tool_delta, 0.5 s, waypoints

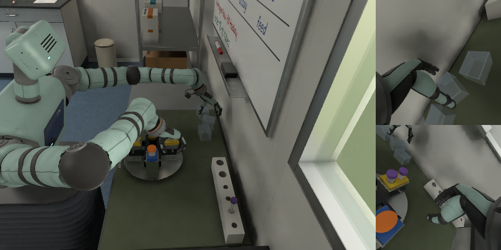R -31 618 659, -1 100 0, 98 0 22, 33, tips 13 16 105, 17 62 105, 4 62 105. L 131 713 1018, 0 100 0, -97 0 24, 80, tips 12 7 104, 18 -86 105, 3 -85 105. Base. Camera 801, 2 61 79, 100 -4 0

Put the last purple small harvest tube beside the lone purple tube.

R347624515500499513501t500500500i499500500m500500500 L500500500500500500499t500500500i500500500m500500500 B500500500
